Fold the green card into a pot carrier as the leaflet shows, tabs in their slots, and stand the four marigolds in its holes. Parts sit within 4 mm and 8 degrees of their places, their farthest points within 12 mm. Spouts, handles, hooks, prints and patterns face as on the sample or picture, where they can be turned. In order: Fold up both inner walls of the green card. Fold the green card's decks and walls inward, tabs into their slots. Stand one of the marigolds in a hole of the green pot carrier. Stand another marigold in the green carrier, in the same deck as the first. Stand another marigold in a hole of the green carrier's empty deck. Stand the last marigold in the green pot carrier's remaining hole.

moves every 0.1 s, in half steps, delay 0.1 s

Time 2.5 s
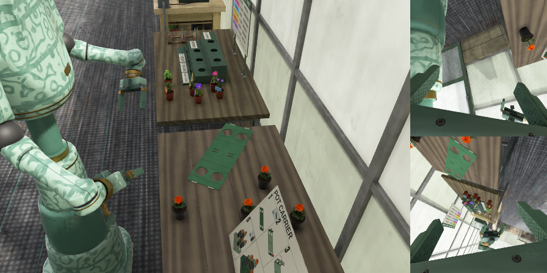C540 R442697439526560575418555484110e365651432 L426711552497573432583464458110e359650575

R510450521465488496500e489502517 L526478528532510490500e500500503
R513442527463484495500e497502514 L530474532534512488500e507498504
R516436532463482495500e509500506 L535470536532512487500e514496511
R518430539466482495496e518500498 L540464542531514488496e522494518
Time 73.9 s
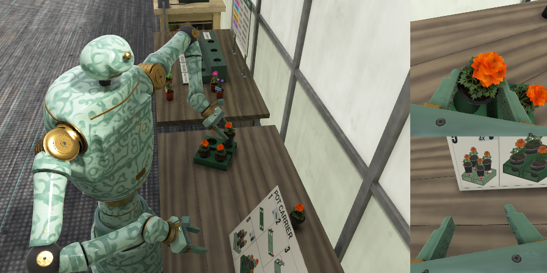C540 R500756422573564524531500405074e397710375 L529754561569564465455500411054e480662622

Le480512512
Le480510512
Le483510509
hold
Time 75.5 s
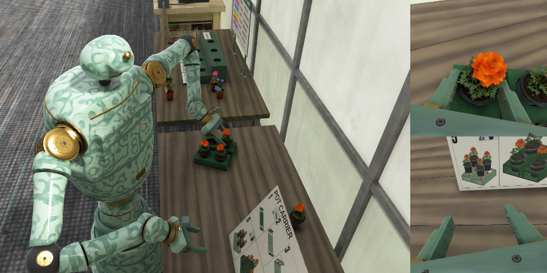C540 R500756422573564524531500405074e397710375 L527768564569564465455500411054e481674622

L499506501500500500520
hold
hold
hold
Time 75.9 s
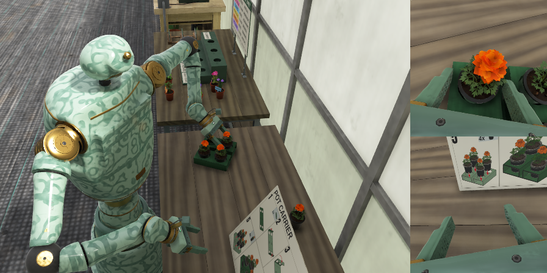C540 R500756422573564524531500405074e397710375 L527769564569564465455500411074e481674622

hold
hold
L500472500
L500444500
L500424500
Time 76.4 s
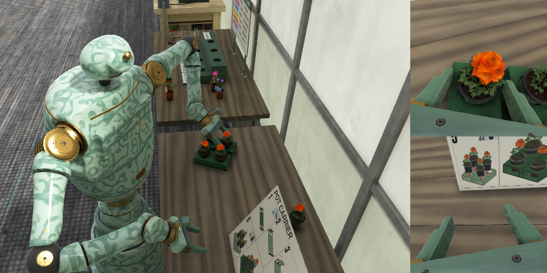C540 R500756422573564524531500405074e397710375 L527765564569564465455500411074e479670623

L506418497e454444514
L528430483500502500500e473466505
L553450462499506499500
L574476446499508499500
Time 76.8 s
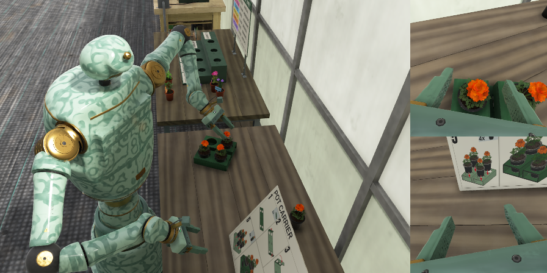C540 R500756422573564524531500405074e397710375 L531750562568564465454500411074e474662624

L584492439497508497500
L578498431497508497500
L571500424499508496500
L562502413499508496500
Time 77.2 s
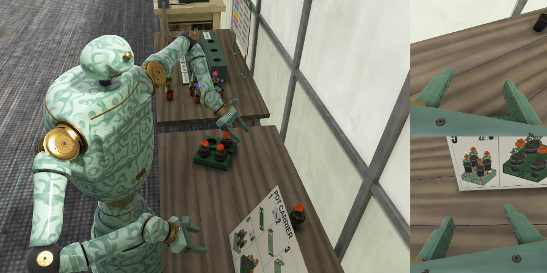C540 R500756423573564524531500405074e397710375 L547749548567562459448499414074e485674621

L555504409497508497500
L546504403497506497500
L538506400499506496500
L535506398499508496500
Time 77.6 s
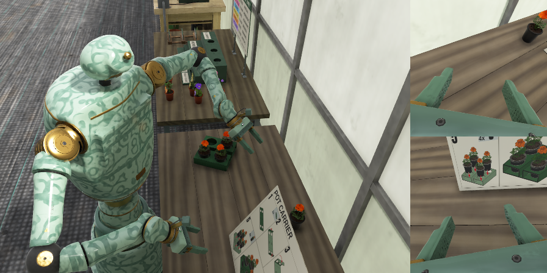C540 R500756422573564524531500405074e397710375 L559750528566560454443499418074e495690611

L532506398499508499500
L528508396499508499500
L528508396499508496500
L528508396499508496500
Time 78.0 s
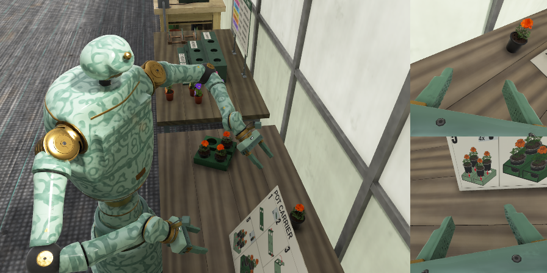C540 R500756422573564524531500405074e397710375 L566751507563558449438499421074e505701596

L528508396497506497500
L528508396499506499500
L528508396500508497500
L527506401499508496500
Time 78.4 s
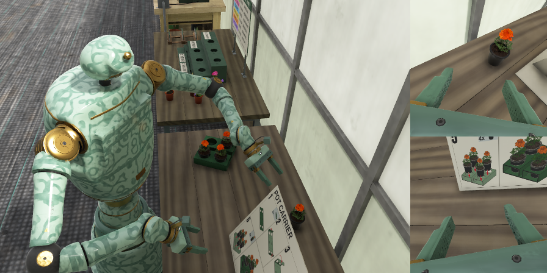C540 R500756422573564524531500405074e397710375 L573753485562557445434499425074e512708577

L524508409497508497500
L519506429499506499500
L512504450500504497500
L505502474
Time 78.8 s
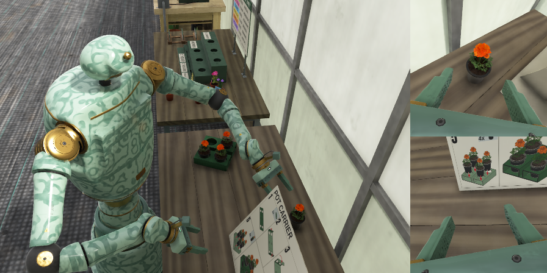C540 R500756422573564524531500405074e397710375 L578754467560555441430500428074e516709562

hold
L500498500500500500500
hold
hold
L511520497
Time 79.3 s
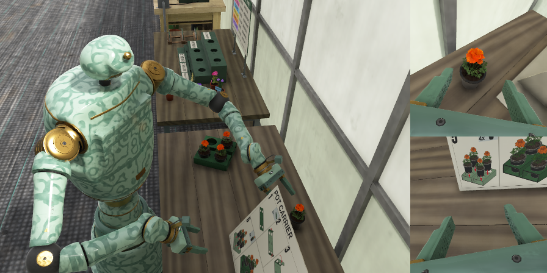C540 R500756422573564524531500405074e397710375 L578754465560554441430500429074e516709561

L524538490
L528548483
L528544480500500500497
L525540477
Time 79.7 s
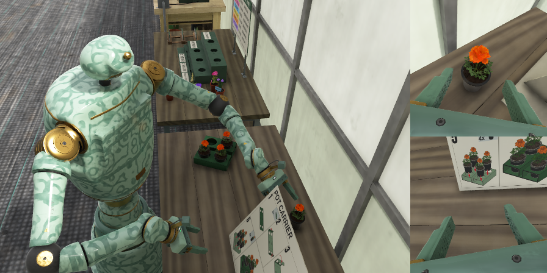C540 R500756422573564524531500405074e397710375 L584763462560554441430500429071e515711553

L524534476500500500497
L521528478
L518522481
L511510489
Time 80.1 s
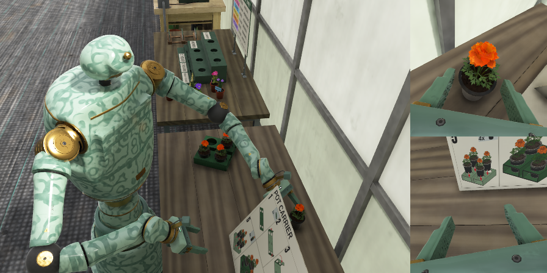C540 R500756422573564524531500405074e397710375 L589769458560554441430500429068e514711541

hold
hold
L497500500500500500497
hold
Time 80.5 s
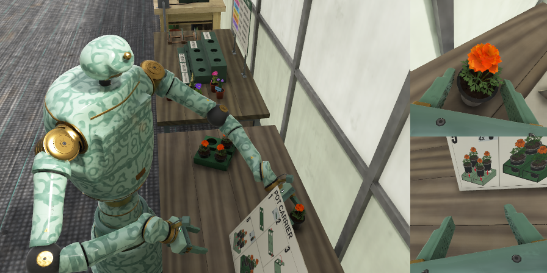C540 R500756422573564524531500405074e397710375 L590769457560554441430500429066e514711540

hold
L499498501500500500497
hold
L501498501500500500497
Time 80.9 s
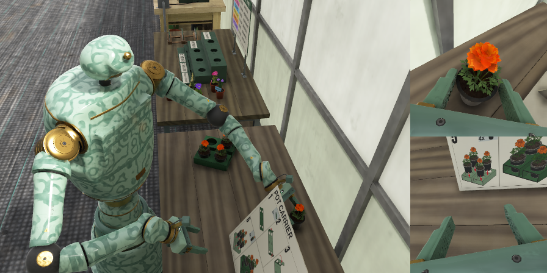C540 R500756422573564524531500405074e397710375 L590769457560554441430500429062e514711540

hold
L500498500500500500497
hold
L497498500500500500497
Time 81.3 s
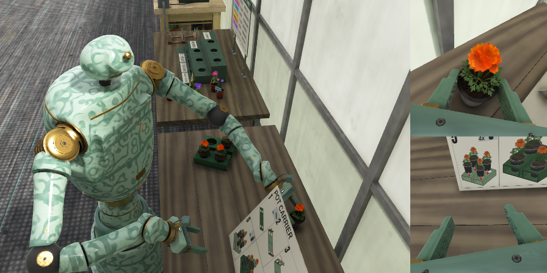C540 R500756422573564524531500405074e397710375 L590769457560554441430500429056e514711540

hold
L500500500500500500497
hold
hold
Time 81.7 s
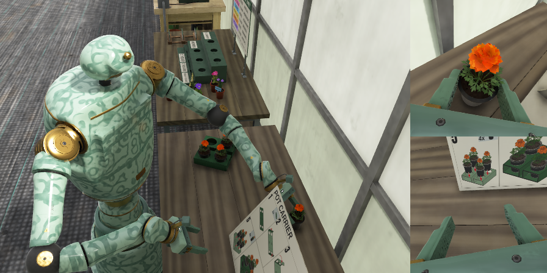C540 R500756422573564524531500405074e397710375 L590769457560554441430500429053e514711540

hold
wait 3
L499472501
L500442500
L501414501
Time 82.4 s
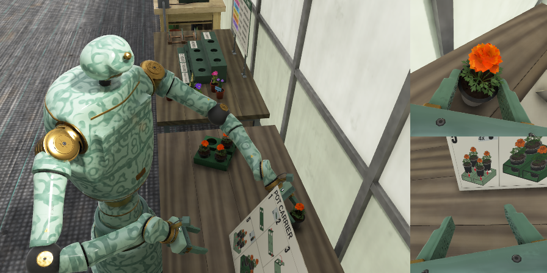C540 R500756422573564524531500405074e397710375 L590764457560554441430500429053e516709543

L499402501
L499392504
L496394513
L488412538500496500500
